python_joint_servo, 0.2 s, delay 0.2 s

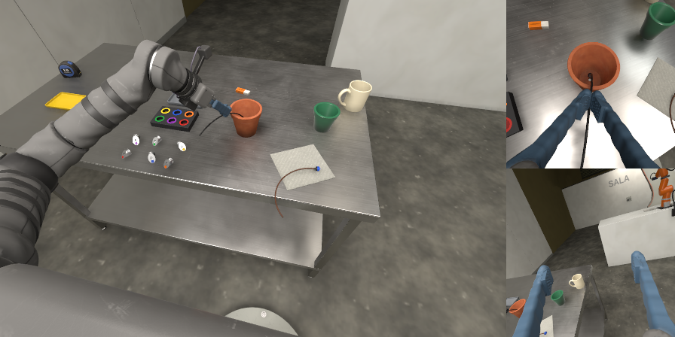R joints 8 56 66 126 -124 99 -21, 395 -523 498, 98 17 -7, 16 -98 -12, 124. L joints 50 48 -41 107 -144 88 -16, 631 223 138, 53 -34 -78, -54 -84 -1, 0. Camera 94 16 570, 61 13 -78, 22 -98 0
right.servo_j([0.138, 0.982, 1.151, 2.203, -2.169, 1.720, -0.358])
right.gripper.move(0.124)
left.servo_j([0.867, 0.841, -0.711, 1.873, -2.516, 1.538, -0.276])
left.gripper.move(0.000)

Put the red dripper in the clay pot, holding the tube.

left.gripper.move(0.030)
